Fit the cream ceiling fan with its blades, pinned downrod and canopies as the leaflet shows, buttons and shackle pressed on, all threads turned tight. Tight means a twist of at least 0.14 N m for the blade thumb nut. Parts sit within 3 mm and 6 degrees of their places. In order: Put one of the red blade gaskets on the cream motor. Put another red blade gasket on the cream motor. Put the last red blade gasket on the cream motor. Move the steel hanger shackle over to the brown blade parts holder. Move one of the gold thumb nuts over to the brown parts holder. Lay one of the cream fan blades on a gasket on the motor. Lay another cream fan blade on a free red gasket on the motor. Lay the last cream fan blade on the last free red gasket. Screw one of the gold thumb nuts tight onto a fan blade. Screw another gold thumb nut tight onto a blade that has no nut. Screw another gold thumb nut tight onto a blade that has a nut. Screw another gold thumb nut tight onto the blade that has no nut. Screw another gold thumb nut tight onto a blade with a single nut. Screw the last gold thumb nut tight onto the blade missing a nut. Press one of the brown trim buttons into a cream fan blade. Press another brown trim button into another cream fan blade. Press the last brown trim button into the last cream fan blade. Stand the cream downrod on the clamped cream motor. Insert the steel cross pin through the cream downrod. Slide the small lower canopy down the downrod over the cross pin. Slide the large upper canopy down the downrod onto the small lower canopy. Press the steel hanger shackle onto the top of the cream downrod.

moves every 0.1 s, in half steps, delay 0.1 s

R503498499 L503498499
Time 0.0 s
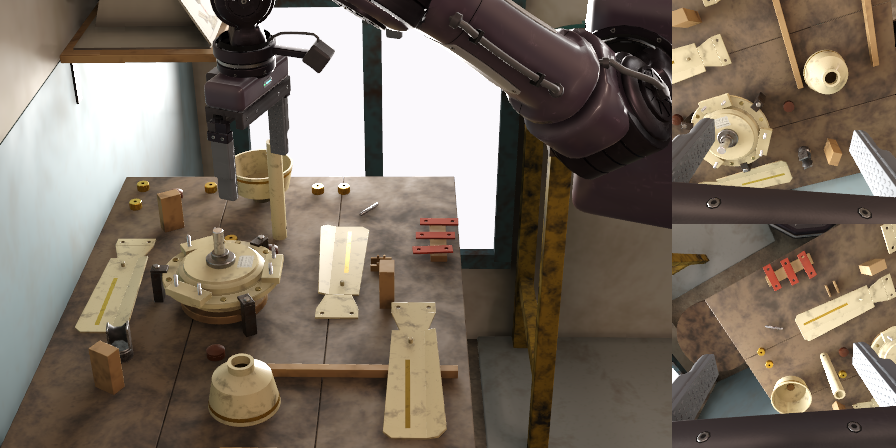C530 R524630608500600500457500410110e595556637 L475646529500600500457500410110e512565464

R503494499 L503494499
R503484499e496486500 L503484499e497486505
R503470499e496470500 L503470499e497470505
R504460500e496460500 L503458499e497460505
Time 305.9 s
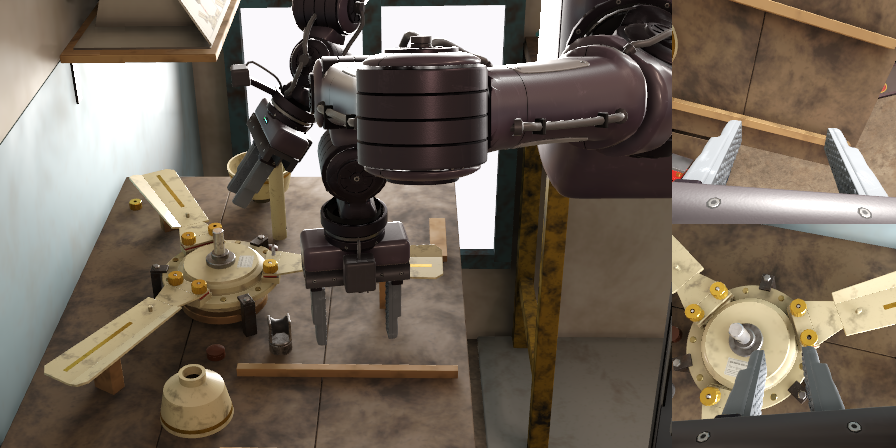C530 R463679578447584487474498596028e532598651 L503681496500600500599500512068e516583430

R515466485533442464500
R501478494531428476500
R487488502526420487500
R479496509523416492500
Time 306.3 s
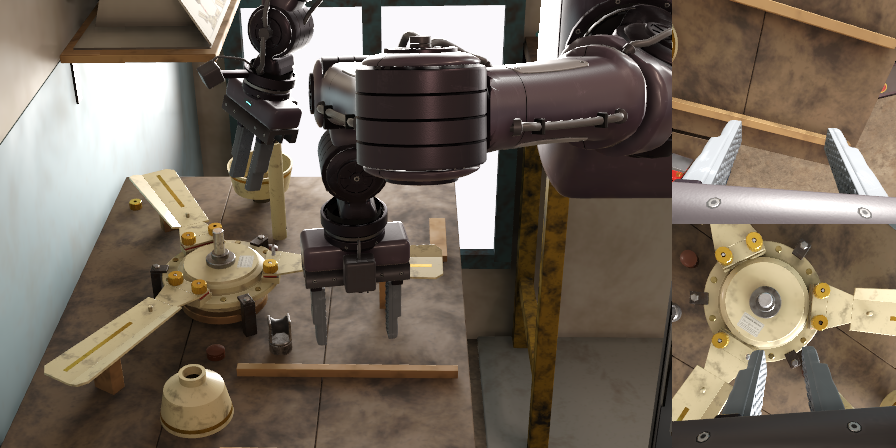C530 R466672575474596494436487576028e522589640 L503681496500600500599500512068e516583430

R474502515521416491500
R470510522518418484500e475482459
R468522526515426481500
R469536524510436481500
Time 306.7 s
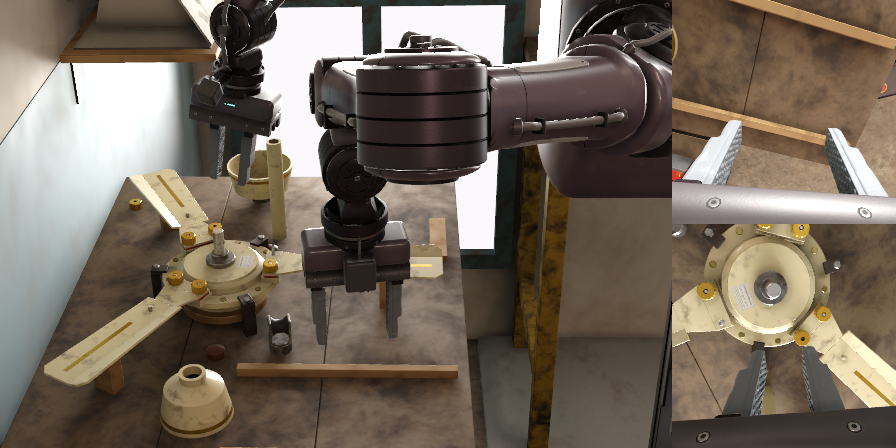C530 R460673578487599497403487520028e517585633 L503681497500600500599500512068e517583430

R475554521507450483500
R485564515503470490500
R495560509500486496500
R500542504500494500500
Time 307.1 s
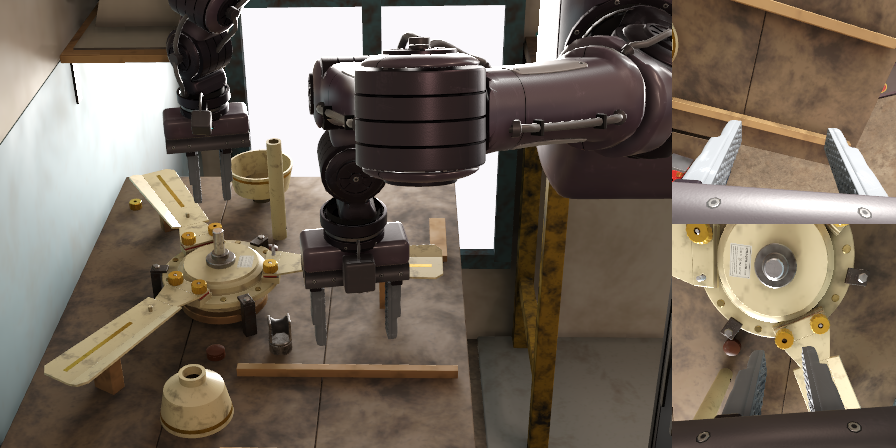C530 R454685582500600500402500482028e511588623 L502681496500600501599500512068e517583430

R502524501
R503510499
hold
hold
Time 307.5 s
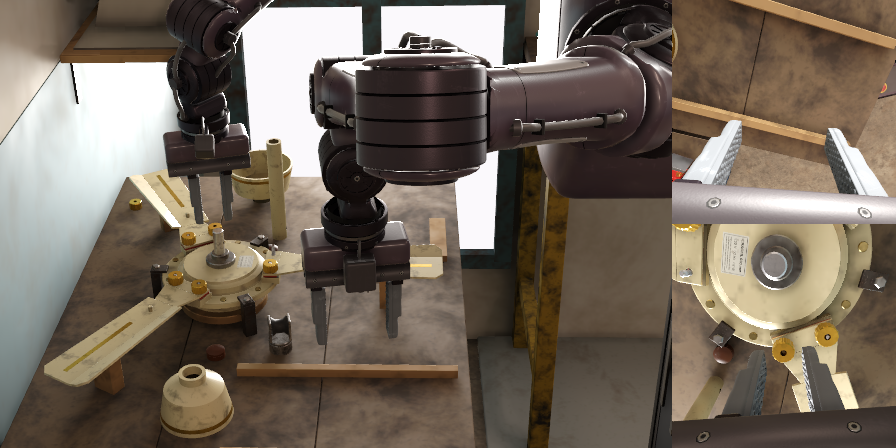C530 R454691583500600500402500480028e510591622 L503681496500600500599500512068e517583430

R504508500
R504520500
R504524502
R502520501
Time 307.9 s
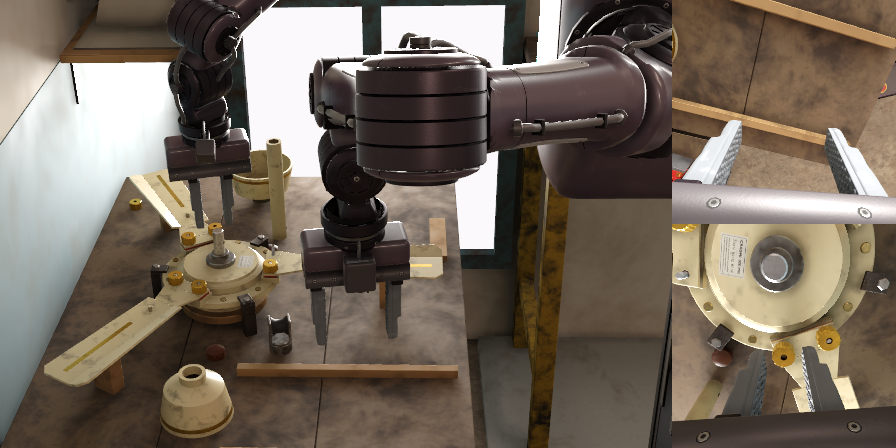C530 R454694583500600500402500480028e509593622 L503681496500600501599500512068e517583430

R502510501
hold
R504500502
R504500502500500500484
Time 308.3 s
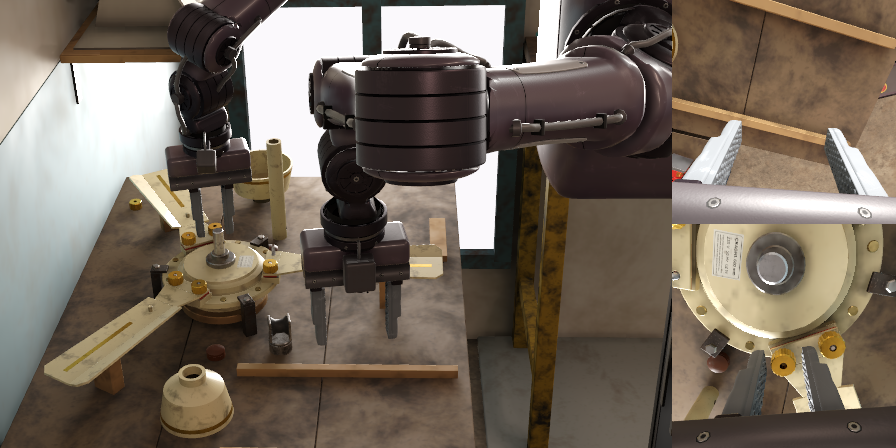C530 R454696583500600500402500480028e509594622 L503681496500600501599500512068e517583430

hold
hold
hold
hold
R503498499
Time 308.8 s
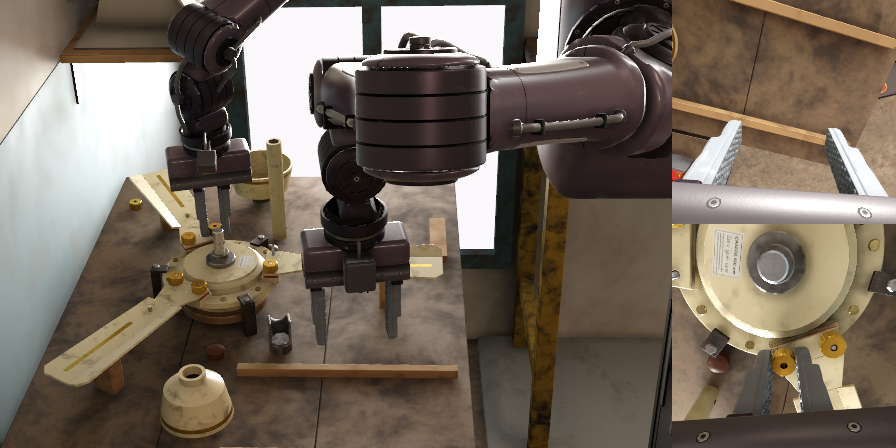C530 R454697583500600500402500480017e509594622 L503681496500600500599500512068e517583430

R503498499500500500493
R503498499500500500504
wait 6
R503498499500524500490
R503498499500552500500
R503498499500576500500
R503498499500594500500
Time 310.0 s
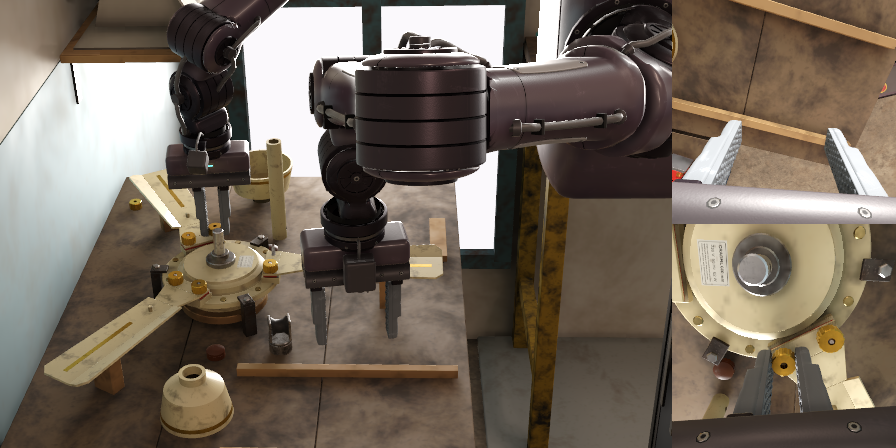C530 R454697583500600500400500499017e509596622 L503681496500600500599500512068e517583430

R503498499500602500500
R503498499500604500500
R503498499500604500500e496508495
R503498499500604500500
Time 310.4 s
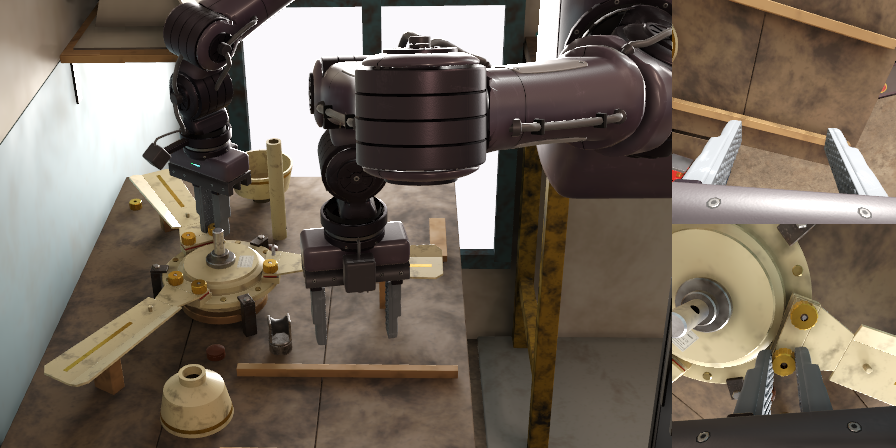C530 R454697583500600500427500568017e510601624 L503681496500600500599500512068e517583430

R503498499500604500500e497502494
R503498499500604500500
R502498501500604500500e494502494
R502498501500604500500e495500493
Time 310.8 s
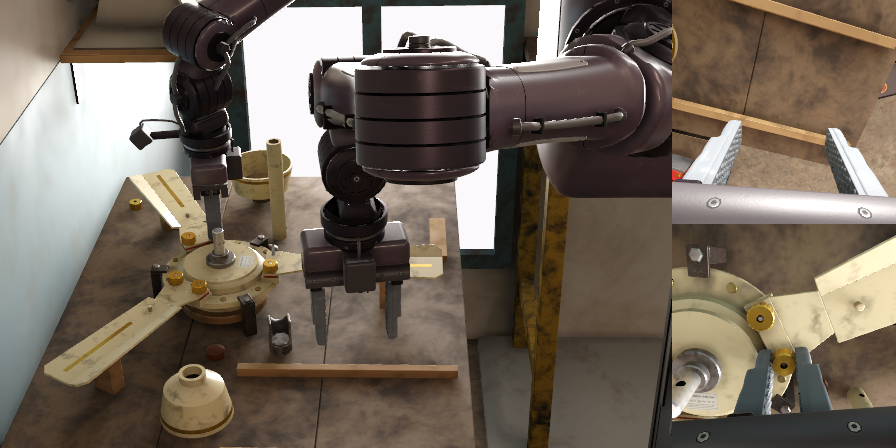C530 R454697583500600500498500600017e510602624 L503681496500600500599500512068e517583430

R502498501500604500500e495494493
R502498501499604502500
R502498501500604500500e496502495
R502496501500604500500
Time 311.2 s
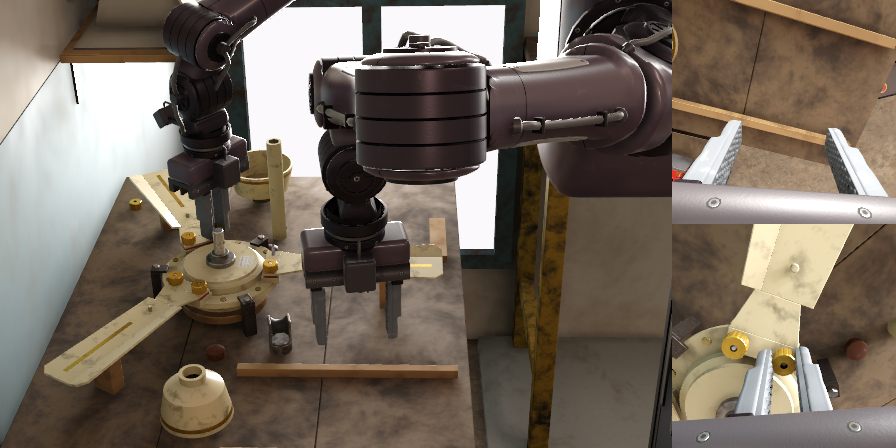C530 R454697583500600500570500571017e510601624 L503681496500600501599500512068e516582430

R502496501500604500500e496502495
R502496501500604500500e497498494
R502496501502604501500e496494491
R502496501500604500500
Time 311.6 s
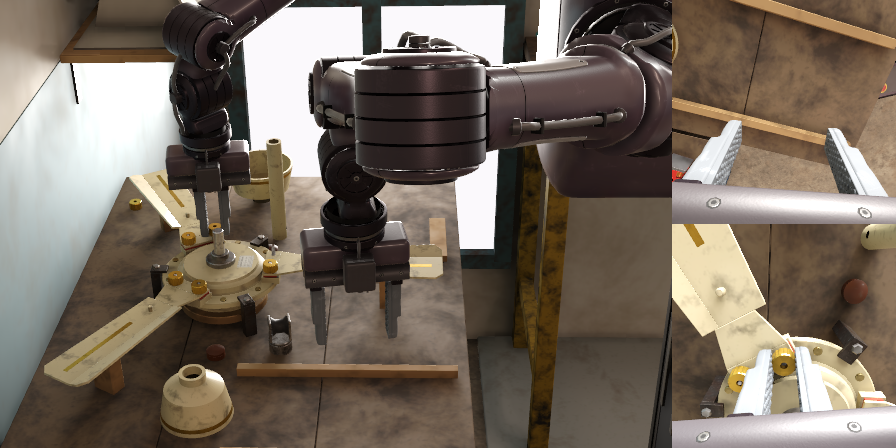C530 R454697583500600500600500499017e510601624 L502681496500600501599500512068e517582430

R502496501500602500500e498502495
R502496501500602500500e497498494
R502496501500604500500e497500494
R502496501500604500500e497498494
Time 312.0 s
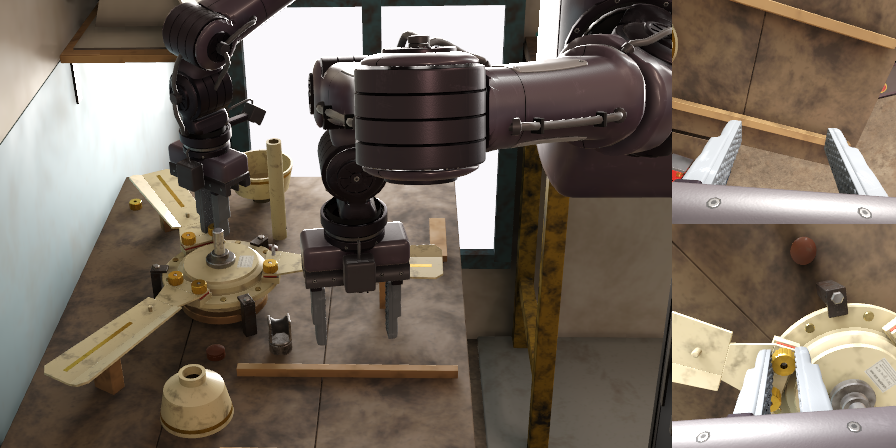C530 R454697583500600500569500428017e510601624 L503681496500600500599500512068e517583430

R502496501500604500500e497500494
R502496501500602500511
R502496501500584500500
R503496499500562500500
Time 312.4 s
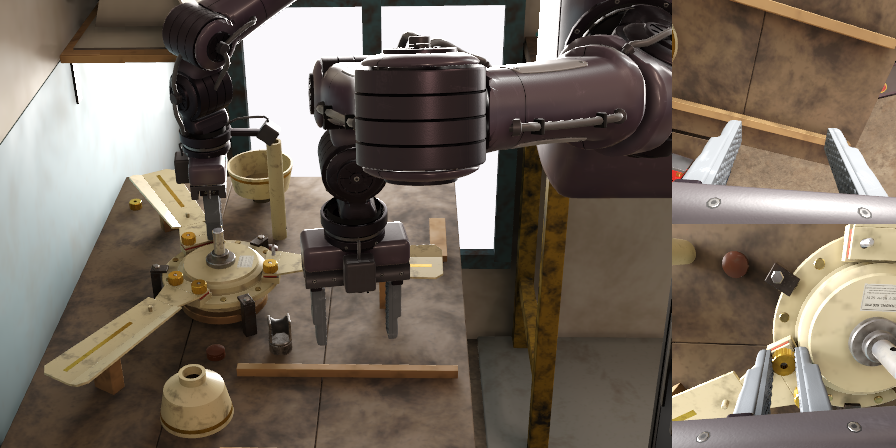C530 R454697583500600500497500400017e510602624 L503681496500600501599500512068e517583430

R503496499500534500500
hold
hold
hold
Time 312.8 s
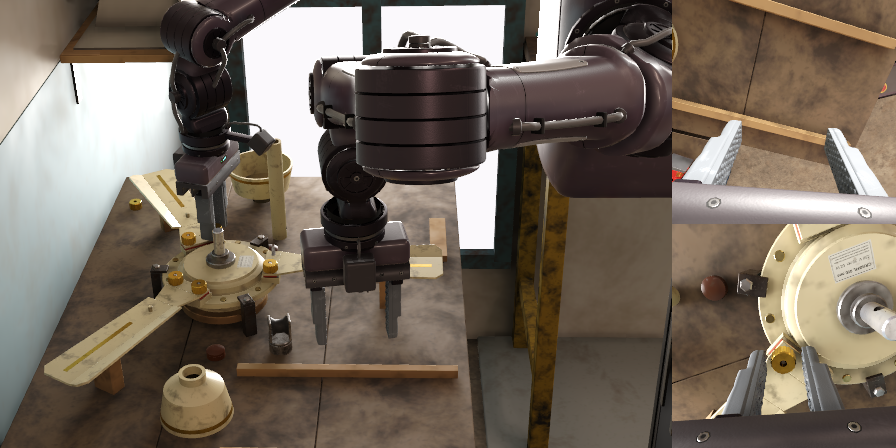C530 R454696583500600500468500405028e510604625 L503681496500600501599500512068e517582430

hold
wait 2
R502498501500476500500e496488491
R502498501500450500500
R503498499500426500500
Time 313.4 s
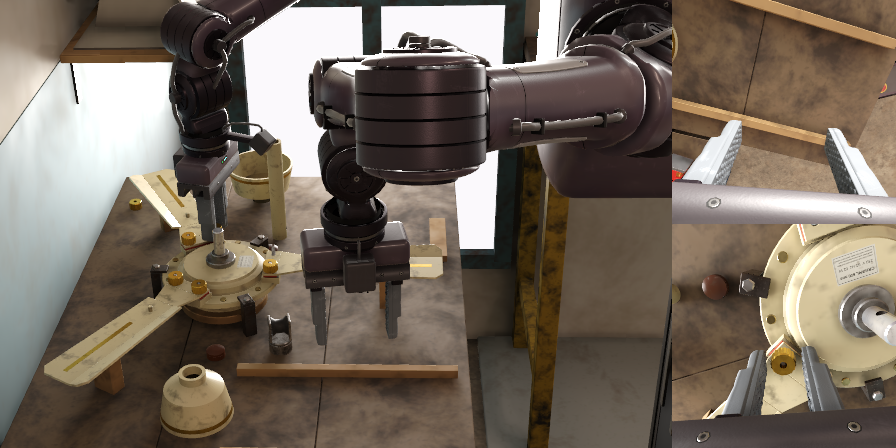C530 R454697583500600500476500403028e510603624 L503681496500600500599500512068e517583430

R504500500500408500500
R502498501500400500500
R502498501500398500500e493474487
R502498501500400500500
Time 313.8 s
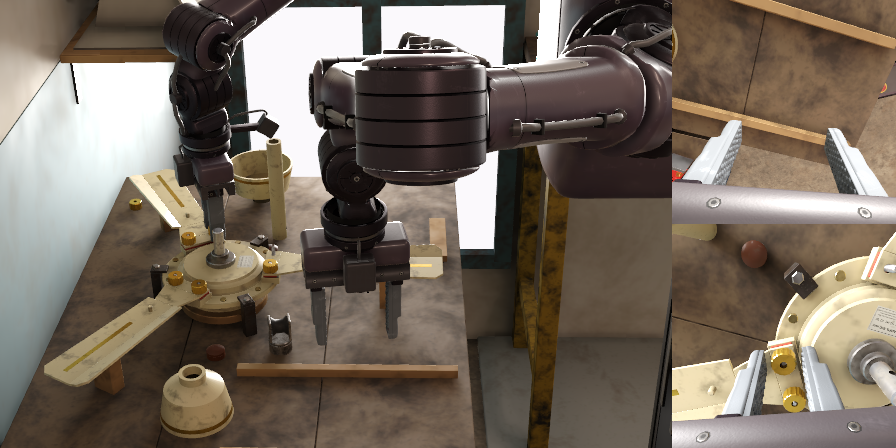C530 R454697583500600500540500408028e509600623 L503681496500600500599500512068e517583430

R503498499499400502500
R503498499499398502500
R504498502500398500500e495476484
R502498501500400500500
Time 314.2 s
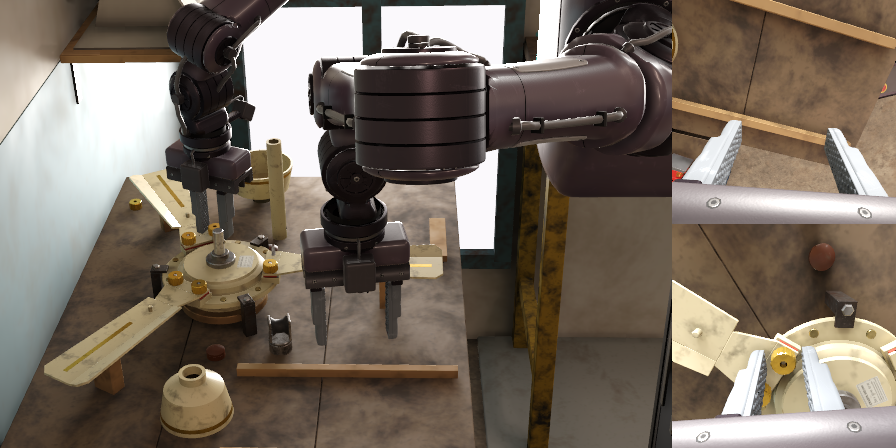C530 R454697583500600500589500454028e509594622 L503681496500600501599500512068e516582430

R502498501500400500500e497492489
R502498501500398500500e497506494
R502498501500400500500
R502498501499400502500e497504494
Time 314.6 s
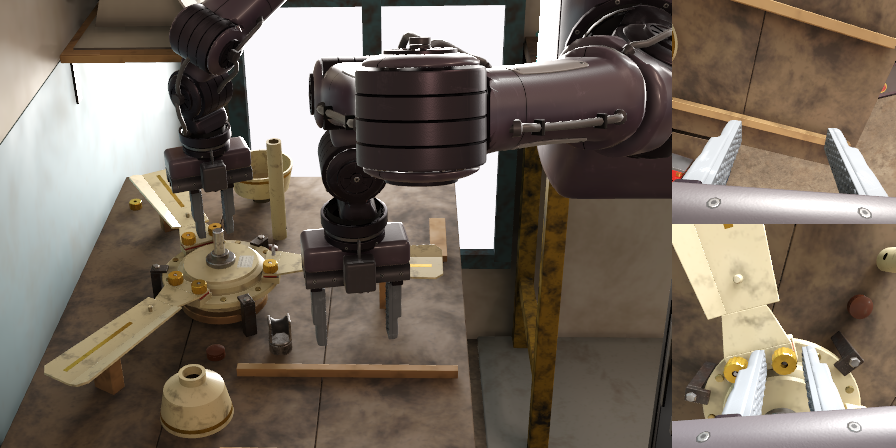C530 R454696583500600500592500540028e509592620 L503681496500600501599500512068e517583430

R504498500499400502500
R504500502500398500500e497504494
R502498501500398500500e497508496
R504500500500400500500e497508496
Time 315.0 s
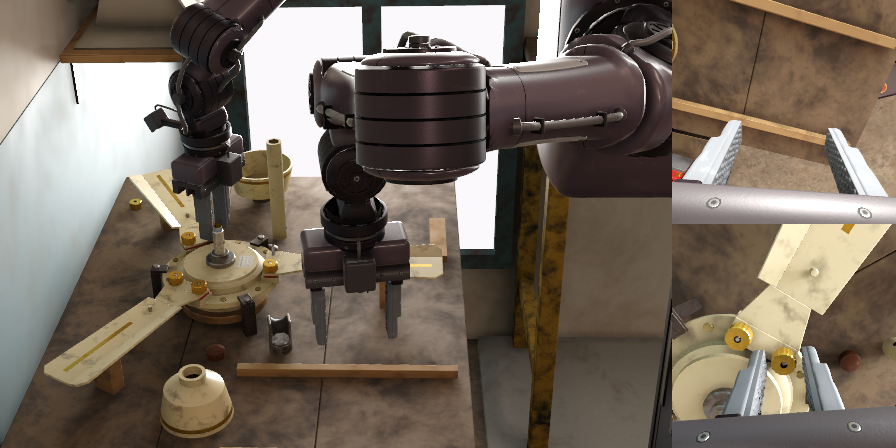C530 R454696583500600500547500588028e509591620 L503681496500600500599500512068e516582430

R502498501500400500500e497504494
R502498501500398500500e497504494
R503498499499398502500
R503498499499400502500e499500497
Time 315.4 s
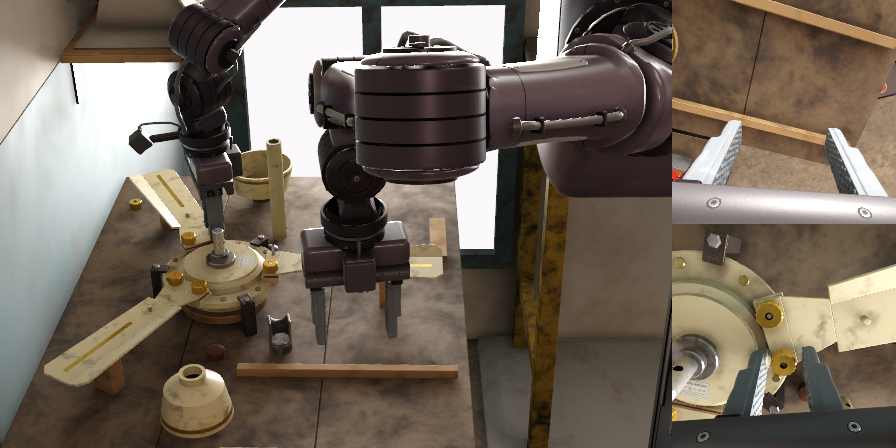C530 R454697583500600500462500592028e509591620 L503681496500600501599500512068e516582430

R502498501500400500500e497508496
R504500502501398498500e497506494
R502498501500398500500e497504494
R502498501500400500500
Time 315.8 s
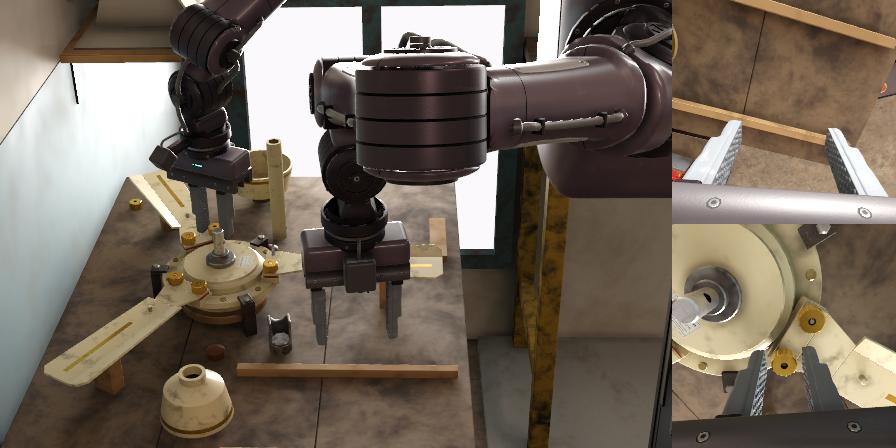C530 R454697583500600500408500539028e509591620 L503681496500600500599500512068e517583430

R504498502500402500481
R503498499500418500500
R503498499500440500500
R502500501500468500500
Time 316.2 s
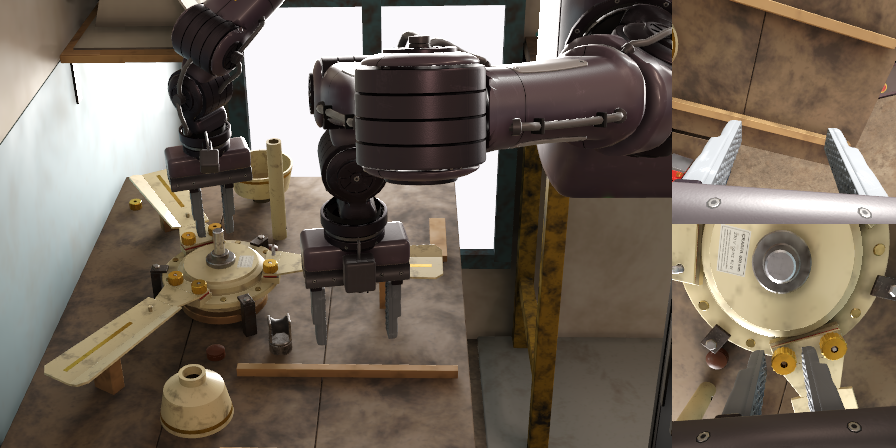C530 R454696583500600500405500469028e508588618 L503681496500600501599500512068e517582430

hold
R502498501499498502500
hold
hold
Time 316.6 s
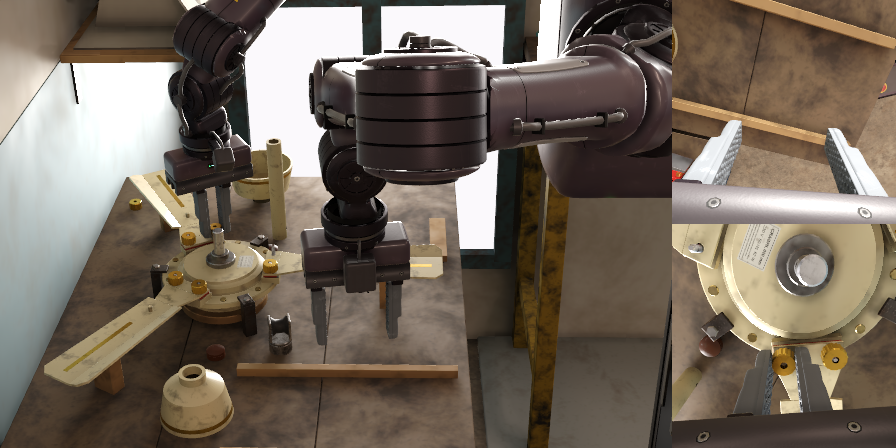C530 R454697583500600500411500455017e508587617 L503681496500600501599500512068e517582430

hold
R502498501500524500500
R502498501500552500500
R502498501500576500500
